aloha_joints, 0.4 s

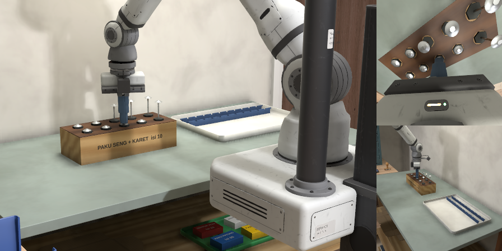R joints -16 37 100 -1 43 43, 589 148 94, 1 -1 -100, -44 -90 0, 0. Torso joints 574. Base. Camera -813 948 506, 78 -56 -26, -58 -81 0
[-0.276, 0.648, 1.743, -0.011, 0.746, 0.744, 0.00, 0.574, 0.000, 0.000, 0.000]

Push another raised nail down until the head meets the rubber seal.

[-0.276, 0.604, 1.734, -0.012, 0.811, 0.745, 0.00, 0.574, 0.000, 0.000, 0.000]
